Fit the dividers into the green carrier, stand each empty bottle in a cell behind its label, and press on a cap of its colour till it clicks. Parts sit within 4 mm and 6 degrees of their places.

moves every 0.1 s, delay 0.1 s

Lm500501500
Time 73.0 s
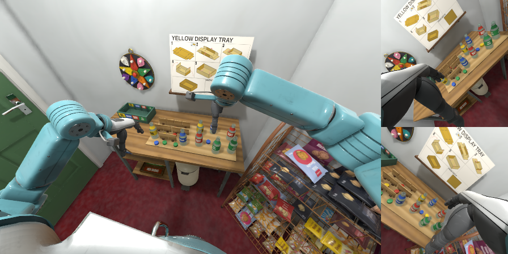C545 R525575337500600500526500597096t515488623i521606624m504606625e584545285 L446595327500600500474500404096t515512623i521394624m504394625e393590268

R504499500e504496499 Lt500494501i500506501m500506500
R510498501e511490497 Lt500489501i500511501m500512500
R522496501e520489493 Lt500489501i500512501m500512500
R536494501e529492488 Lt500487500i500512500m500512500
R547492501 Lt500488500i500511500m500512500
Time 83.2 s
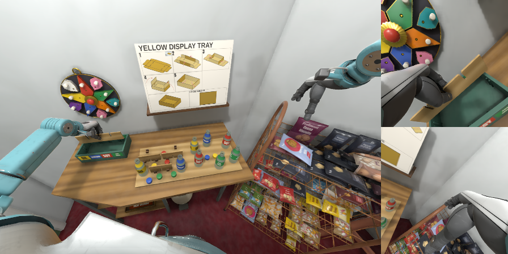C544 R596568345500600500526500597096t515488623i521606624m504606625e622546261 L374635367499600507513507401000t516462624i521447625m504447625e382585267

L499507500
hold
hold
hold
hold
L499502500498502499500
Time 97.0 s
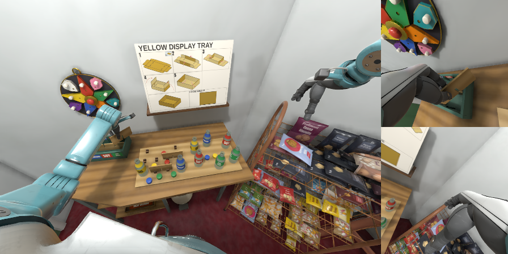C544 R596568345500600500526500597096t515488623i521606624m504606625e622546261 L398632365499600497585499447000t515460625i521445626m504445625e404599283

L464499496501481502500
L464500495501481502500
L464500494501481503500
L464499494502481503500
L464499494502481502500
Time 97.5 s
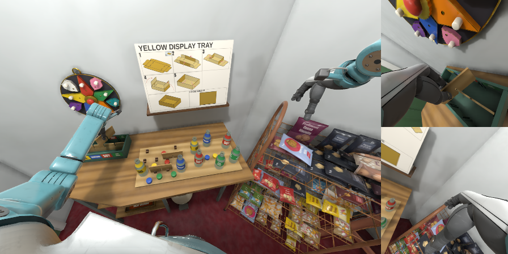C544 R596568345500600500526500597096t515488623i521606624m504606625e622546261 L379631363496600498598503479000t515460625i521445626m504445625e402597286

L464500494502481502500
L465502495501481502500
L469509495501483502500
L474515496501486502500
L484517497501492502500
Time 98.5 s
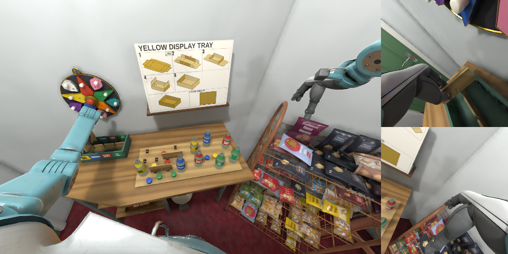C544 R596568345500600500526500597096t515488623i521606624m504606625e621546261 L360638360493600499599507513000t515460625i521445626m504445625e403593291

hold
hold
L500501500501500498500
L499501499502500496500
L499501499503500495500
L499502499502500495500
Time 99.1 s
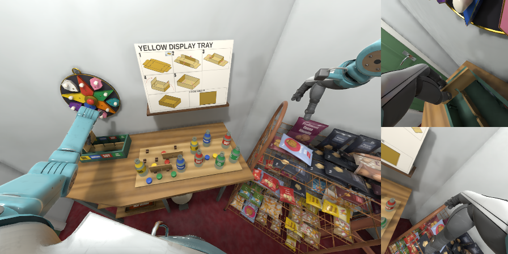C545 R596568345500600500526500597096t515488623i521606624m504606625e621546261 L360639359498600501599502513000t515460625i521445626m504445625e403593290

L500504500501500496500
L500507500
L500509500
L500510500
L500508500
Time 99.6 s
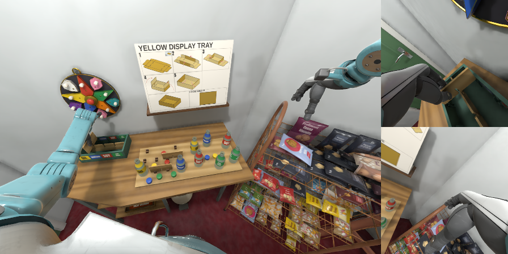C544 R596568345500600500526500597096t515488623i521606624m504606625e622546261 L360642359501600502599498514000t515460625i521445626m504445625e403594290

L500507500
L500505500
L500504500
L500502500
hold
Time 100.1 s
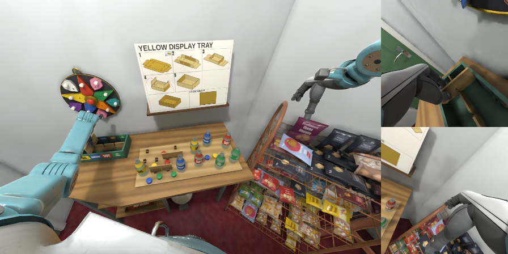C544 R596568345500600500526500597096t515488623i521606624m504606625e622546261 L360645359501600502599499514000t515460625i521445626m504445625e404594290

hold
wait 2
L500504500
L499509500
L499512500
L500514500
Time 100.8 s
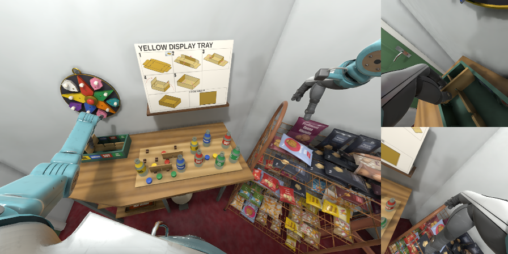C544 R596568345500600500526500597096t515488623i521606624m504606625e622546261 L360647359501600502599499513000t515460625i521445626m504445625e404594291

L500515500
L500514500
L500510500
L500507500
L500503500501500500500
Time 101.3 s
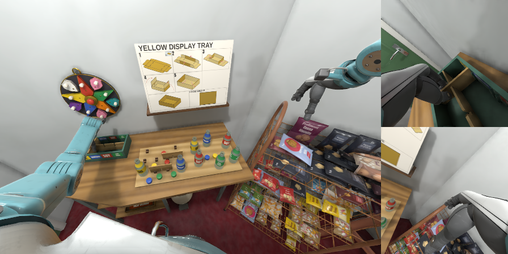C544 R596568345500600500526500597096t515488623i521606624m504606625e622546261 L360654359501600502599498514000t515460625i521445626m504445625e406594292

hold
hold
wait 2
L499501500t500494498i500504499m500502500
L499503500t499500500i500501500m500501500
L500502500t500501500i500499500m500499500
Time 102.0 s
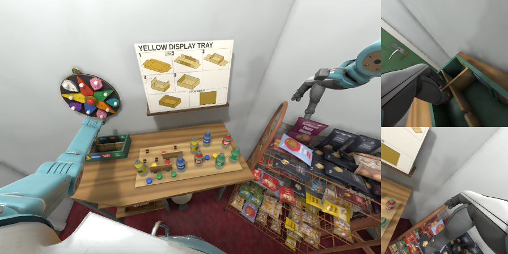C544 R596568345500600500526500597096t515488623i521606624m504606625e622546261 L360655359501600503599498513001t515461625i521445626m504444625e406594292

Lt500501500i500498500m500498500
Lt500502500i500497500m500497500
Lt500503500i500497500m500497500
Lt501507500i500494500m500494500
Lm500496500
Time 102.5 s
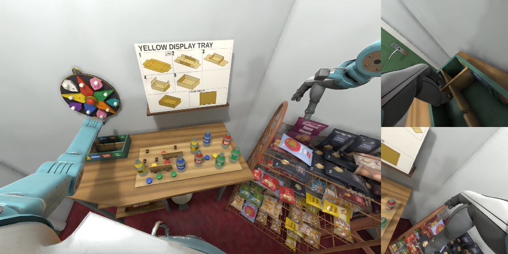C544 R596568345500600500526500597096t515488623i521606624m504606625e622546261 L360655359501600503599498514006t514463625i521442626m504442625e406595292

Lt501504500i500497500
hold
hold
Lt500499500i500501500m500501500
L500496500t500501500i500499500m500499500
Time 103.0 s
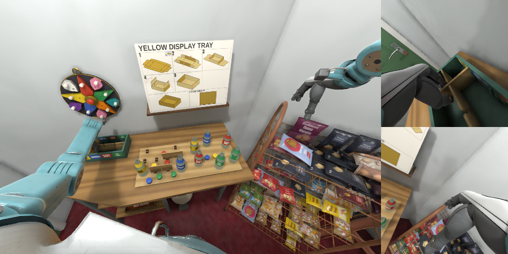C544 R596568345500600500526500597096t515488623i521606624m504606625e622546261 L360655359501600503599498514016t515469625i521438626m504438625e406595292

L500490500
L500480500e491497496
L501471501
L507469506500503500500
L515473512500507500500
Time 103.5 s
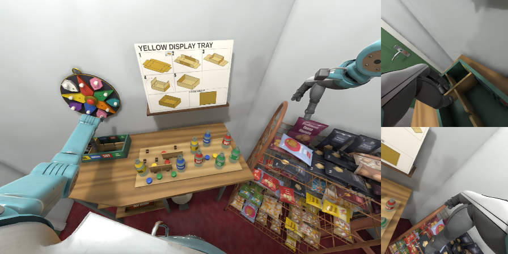C544 R596568345500600500526500597096t515488623i521606624m504606625e621546261 L360647359501600503599499514018t515470625i521437626m504437625e403594290

L526483521500513500500
L535492528500517500500
L540498531500519501500
L541499529500519501500
L544500522501519501500
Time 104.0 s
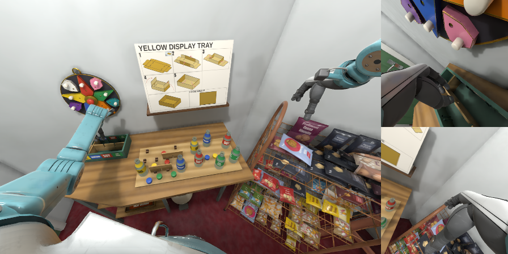C544 R596568345500600500526500597096t515488623i521606624m504606625e622546261 L374639371501600503600499490018t515470625i521437626m504437625e407594294

L547500513501519501500
L549500501501519501500
L549499492500519501500
L547500484500519501500e496515477
L546500479500519501500
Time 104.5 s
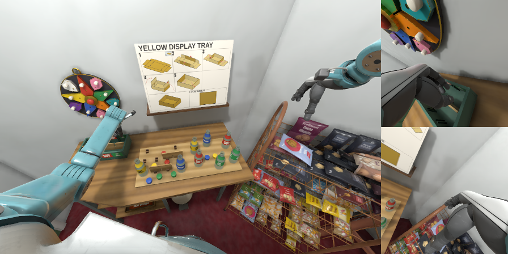C545 R596568345500600500526500597096t515488623i521606624m504606625e621546261 L398639376499600504590502457018t515470625i521437626m504437625e412599290

L544500475500519500500
L542499472500519500500
L540499469500519501500
L539500468500519501500
L538500468500519501500e490503477
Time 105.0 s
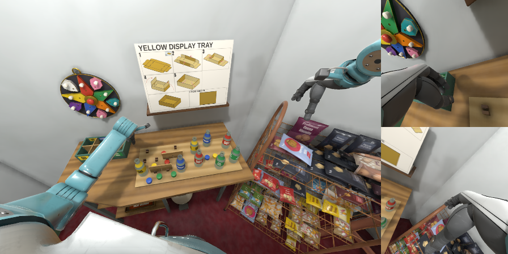C544 R596568345500600500526500597096t515488623i521606624m504606625e621546261 L421638362499600505570504429018t515470625i521437626m504437625e409606277

L538500467500519501500
L538499467500520501500
L538499467500519500500
L538500467500519500500
L537502468500518501500
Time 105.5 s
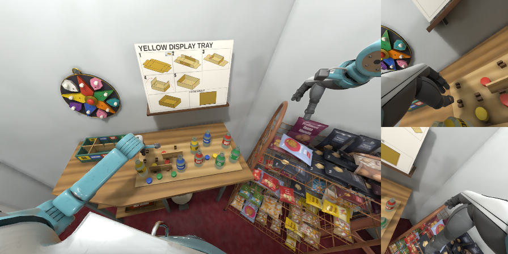C544 R596568345500600500526500597096t515488623i521606624m504606625e622546261 L444638344499600506538506408018t515470625i521437626m504437625e405608264

L531508474500516501500e497501490
L523515480500512500500e497501491
L513517489500507500500e499501492
L505513496e501501495
L501508499
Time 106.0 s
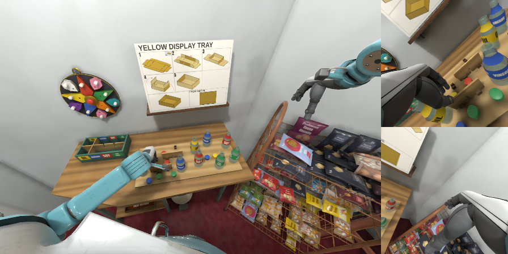C544 R596568345500600500526500597096t515488623i521606624m504606625e621546261 L456643333498600507518507402018t515470625i521437626m504437625e404608260

hold
hold
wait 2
L500505500
L500512500
L500519500
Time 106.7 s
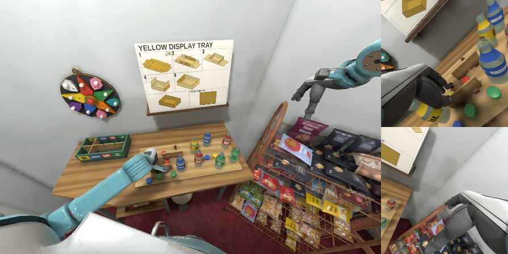C544 R596568345500600500526500597096t515488623i521606624m504606625e622546261 L456646333499600507517507402018t515470625i521437626m504437625e404608259

L500522500t500495500i500504500m500503500
L500518500t500493500i500507500m500505500
L500511500
L500505500t500494499i500507499m500505500
L500502500t500494499i500507499m500505500
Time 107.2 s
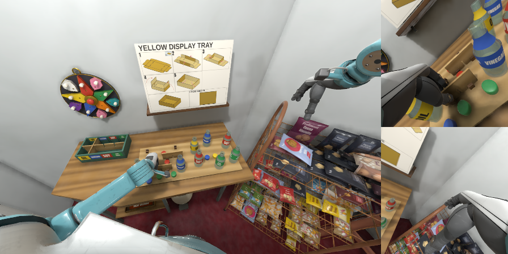C544 R596568345500600500526500597096t515488623i521606624m504606625e622546261 L456654333499600507517507402007t515464625i521442626m504441625e406609257

Lt500494500m500505500
Lt500500499i500501500m500506500
Lt500497499i500503499m501501500
Lt501492497i500505498m501501499
Lt501487496i499507497m501501498
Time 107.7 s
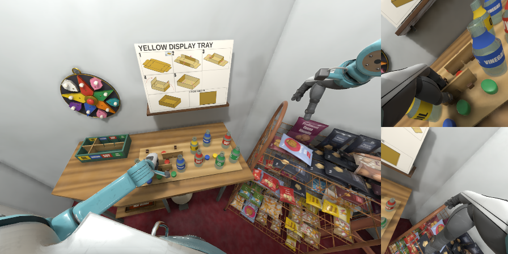C544 R596568345500600500526500597096t515488623i521606624m504606625e621546261 L456655333499600507517507402002t515463625i521446626m504446626e406610256

Li499507497m500502498
Lt501488496i499508497m500504498
hold
hold
L500495500
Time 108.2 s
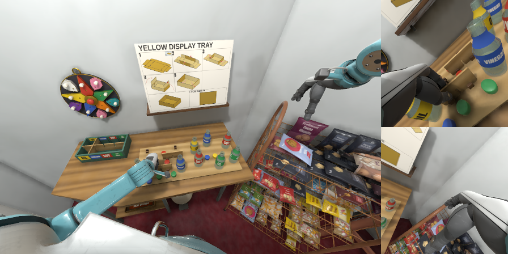C544 R596568345500600500526500597096t515488623i521606624m504606625e621546261 L456655333499600507517507402000t515461624i521446626m504445625e406610256

L500488500
L499475502500499500500
L498464506499497500500e499497515
L494462518500492500500
L490468530500487500500
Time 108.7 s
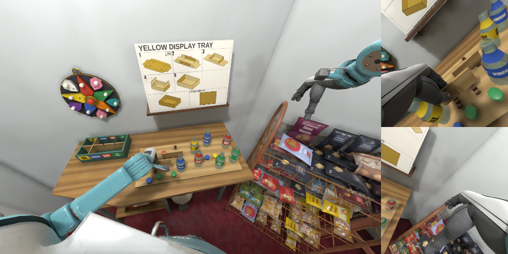C544 R596568345500600500526500597096t515488623i521606624m504606625e622546261 L455641336498600507523507403000t515461625i521446626m504446625e406609262

L488479538500483500500
L486489541500481500500
L484496541500481500500
L481499540500481500500
L474500536500481500500
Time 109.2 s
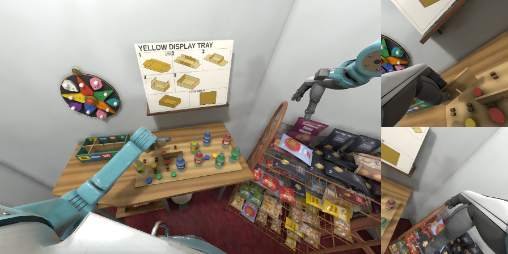C544 R596568345500600500526500597096t515488623i521606624m504606625e621546261 L447636357497600505553506415000t515461625i521446626m504446625e418610277

L468500530500480501500e507493521
L463500522501480501500e501492516
L459500516501481501500
L456500509501481500500
L455500505500481500500
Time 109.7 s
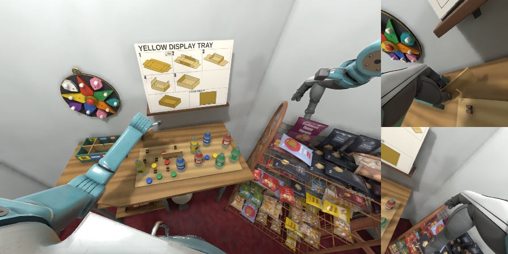C545 R596568345500600500526500597096t515488623i521606624m504606625e622546261 L427636367495600504579507439000t515461625i521446626m504446625e419606285

L455500500500481500500
L455500498500480501500
L456500495500480501500
L456500494500481501500
L456500493500481500500
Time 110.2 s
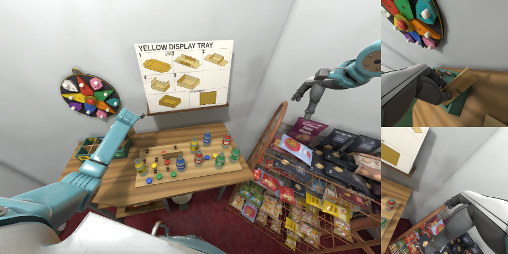C544 R596568345500600500526500597096t515488623i521606624m504606625e622546261 L404636366494600502595507470000t515461625i521446626m504446625e416604287

L455500493500481500500e489492505
L456500493500481501500e489490507
L456500493500481501500
L460501494500482500500
L465502495500485500500
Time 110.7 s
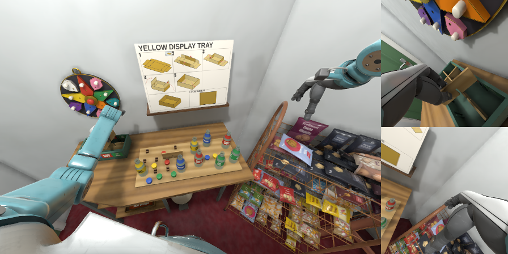C544 R596568345500600500526500597096t515488623i521606624m504606625e622546261 L383636362493600499600507501000t515461625i521446626m504446625e412600289

L477504497500490501500
L488505498500495501500
L496504499
hold
hold
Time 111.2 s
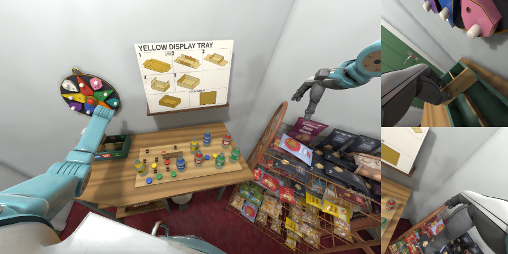C544 R596568345500600500526500597096t515488623i521606624m504606625e622546261 L374638361493600498599507514000t515461625i521446626m504446625e410597292

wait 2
L500501500502499500500
L500503500503499501500
L500505500
L501507500
L501509499
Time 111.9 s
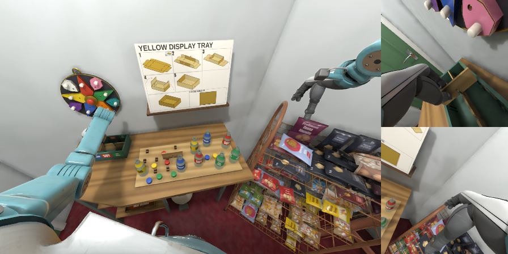C544 R596568345500600500526500597096t515488623i521606624m504606625e622546261 L374640361492600501599508515000t515461625i521446626m504446625e411598291

L500510499
L500509500
L500507501
L500505500
L500504500
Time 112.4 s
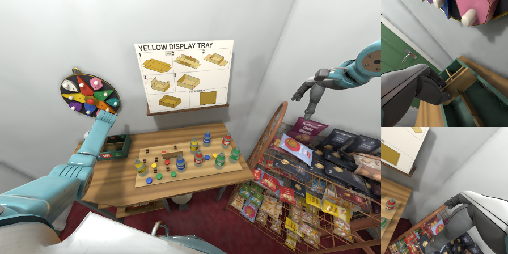C544 R596568345500600500526500597096t515488623i521606624m504606625e622546261 L374644361492600501599508515000t515461624i521446626m504446625e412599291

hold
hold
L500500500
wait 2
L500504500
L500509500
L500512500
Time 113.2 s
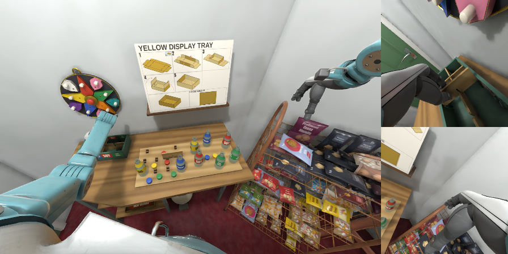C544 R596568345500600500526500597096t515488623i521606624m504606625e622546261 L374646361492600501599508514000t515461625i521446626m504446625e412599291

L500513500501501500500t502488496m500503499
L500514500
L500514499
L500510500
L500507500
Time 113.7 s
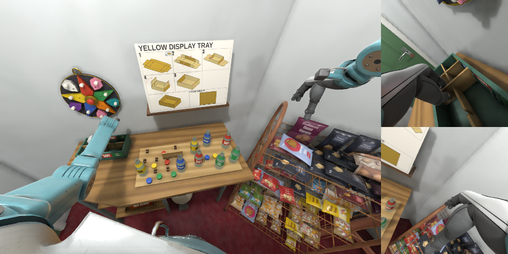C544 R596568345500600500526500597096t515488623i521606624m504606625e622546261 L374652361492600502599507514000t515461625i521446626m504445626e413600291

hold
hold
hold
hold
hold
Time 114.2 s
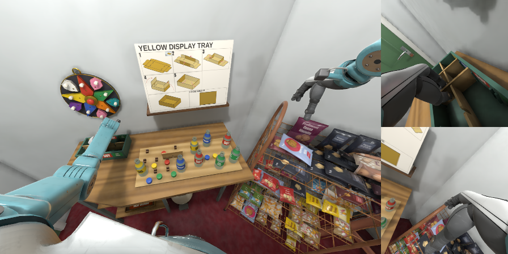C544 R596568345500600500526500597096t515488623i521606624m504606625e622546261 L374654361492600502599507514000t515461625i521446626m504445626e414600291

L500501500t501494498i500504499m500502499
Lt499500500i500501500m500501500
Lt500501500i500499500m500499500
L500501500t500502500i500498500m500498500
Lt500502500i500497500m500497500
Lt500503500i500497500m500496500
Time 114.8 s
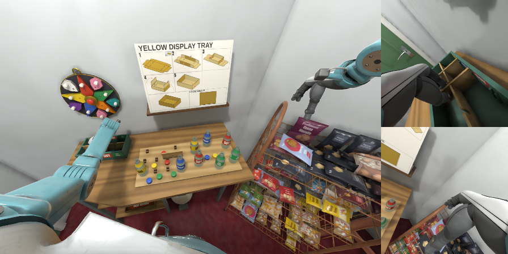C544 R596568345500600500526500597096t515488623i521606624m504606625e621546261 L374654361492600502599507514004t515463625i521444626m504444626e414600291

Lt500505500i500493500m500494500
Li500495500
hold
hold
hold
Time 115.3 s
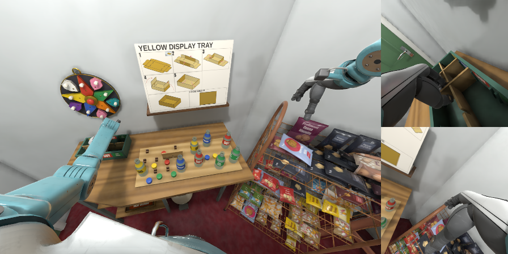C544 R596568345500600500526500597096t515488623i521606624m504606625e622546261 L374654361492600502599507514015t515468625i521438626m504438626e414600291

L500496500
L500490500t500501500i500499500m500499500
L500480500
L502472500
L509470500499504500500
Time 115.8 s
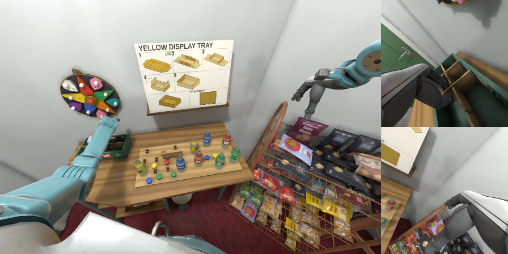C544 R596568345500600500526500597096t515488623i521606624m504606625e622546261 L374650361492600502599507514016t515469625i521438626m504437626e413600291

L518473499499508500500
L528483497499513500500e495508485
L536493496500517500500e497510482
L540498496500519500500
L541499496499519500500
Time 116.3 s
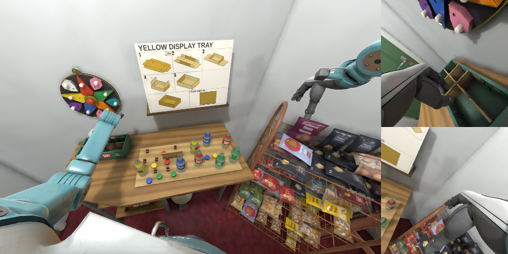C544 R596568345500600500526500597096t515488623i521606624m504606625e621546261 L385639360492600503600508496017t515469625i521437626m504437626e411602285

L541500496499519500500
L540500497499518499500
L540500497500518499500
L540500496500519500500
L541500496499519500500e500504492
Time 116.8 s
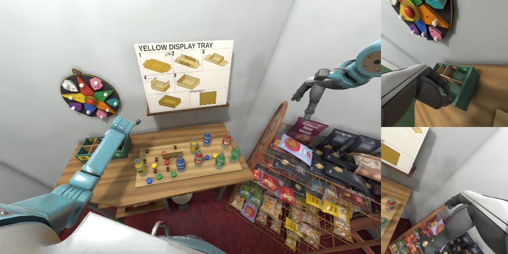C544 R596568345500600500526500597096t515488623i521606624m504606625e621546261 L409639358493600505591508460017t515469625i521437626m504437626e413608277

L540500497499519500500
L540499497500519500500
L540499496500519499500
L540499496499519499500
L540500496499519500500
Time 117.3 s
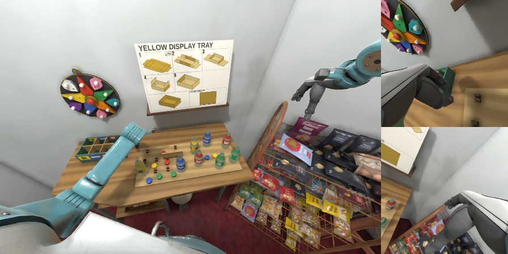C545 R596568345500600500526500597096t515488623i521606624m504606625e622546261 L430638356495600506572508431017t515469625i521437626m504437626e415609274

L541500497500519500500
L540500497500518500500e504501503
L540499497500518499500e504500505
L540499497499519500500
L541500496499519500500
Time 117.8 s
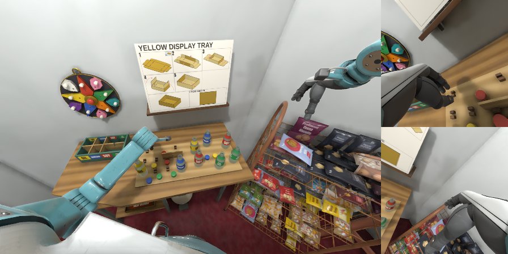C544 R596568345500600500526500597096t515488623i521606624m504606625e621546261 L451638355497600507545508411017t515469625i521437626m504437626e417610276

L539502496500518500500
L534508497500516499500
L527515498499513499500
L515517499500508499500
L505514499500503500500
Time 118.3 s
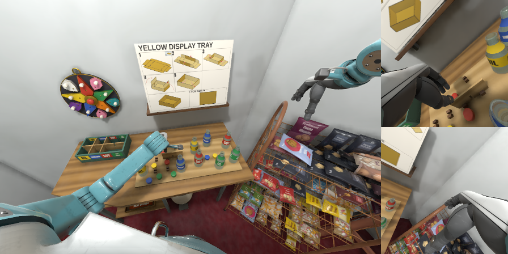C544 R596568345500600500526500597096t515488623i521606624m504606625e621546261 L469642353499600506518507402017t515469625i521437626m504437626e421611277

L500508499
hold
hold
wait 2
L500505500
L499512500
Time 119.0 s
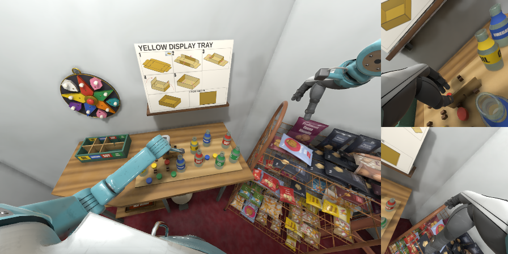C544 R596568345500600500526500597096t515488623i521606624m504606625e621546261 L469645353499600507517507402017t515469625i521437626m504437626e421611276

L500519500
L500522500t500496500i500505500m500504500
L500518500t500494500i500507500m500506500
L500511500t500494500i500507500
L500505500t500494499i500508499m500506499e498499501
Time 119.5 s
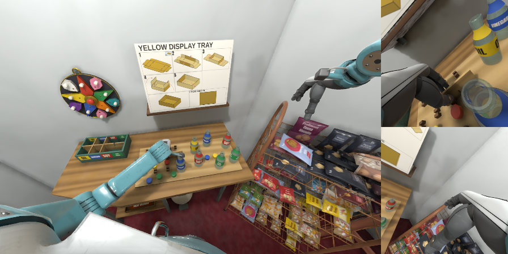C544 R596568345500600500526500597096t515488623i521606624m504606625e622546261 L469653353499600506517507402011t515466625i521441626m504440626e422612274

L500502500t500495499i500507499m500506499
Lt500497500i500504500m500506500
Lt500501500i500501499m500502500
Lt501495498i500504498m500500499
Lt501491497i499507497m500500499
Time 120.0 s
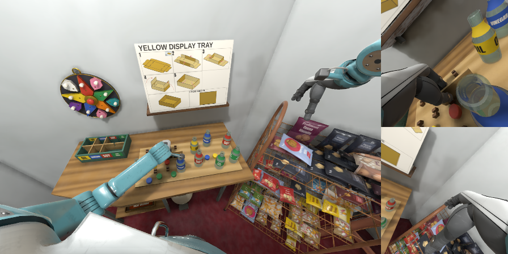C544 R596568345500600500526500597096t515488623i521606624m504606625e622546261 L469655353499600507517507402002t515464625i521446627m504446626e421612274

Lt501486495i499506497m500502498
hold
Lt501487496
Li500505498
Lm500501500
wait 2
L500496500
L500489500
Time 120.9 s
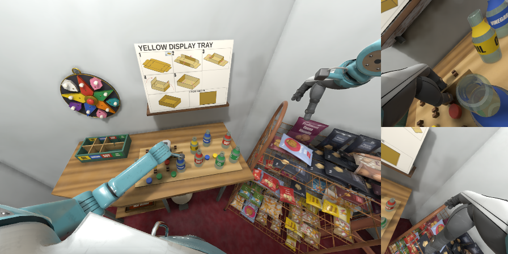C544 R596568345500600500526500597096t515488623i521606624m504606625e621546261 L469655353499600507517507402000t515464625i521449626m504447624e421612274

L497478500500499500500
L493470501500496500500
L483470503500491500500
L473476504500485500500
L467483504500482500500
